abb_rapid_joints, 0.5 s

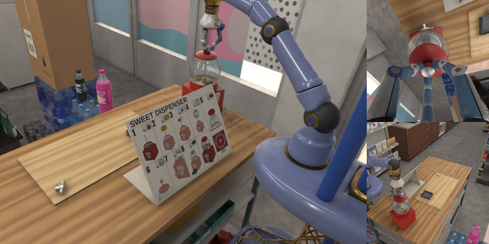R joints 14 44 16 35 -11 101 -43, 626 -89 339, 1 -1 -100, 79 61 1, 22, tips 0 -19 146, 18 7 146, -16 9 146. Torso joints 574. Base. Camera -113 915 766, 54 -63 -56, -74 -67 5
MoveAbsJ [14.1,44.3,15.7,34.9,-11.3,100.8,-42.9], vmax, fine, tool0;
g_MoveTo 21.9;
Set_thumb [0.0,-18.5,145.8];
Set_index [18.4,6.5,146.2];
Set_middle [-16.2,9.4,146.2];
Set_torso [573.6];
Set_base [0.0,0.0,0.0];

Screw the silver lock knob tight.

MoveAbsJ [10.9,44.1,6.4,34.3,-4.8,100.6,15.1], vmax, fine, tool0;
g_MoveTo 6.9;
Set_thumb [0.0,-9.3,141.1];
Set_index [1.3,5.5,139.2];
Set_middle [-4.8,2.0,140.2];
Set_base [0.1,-0.1,0.0];
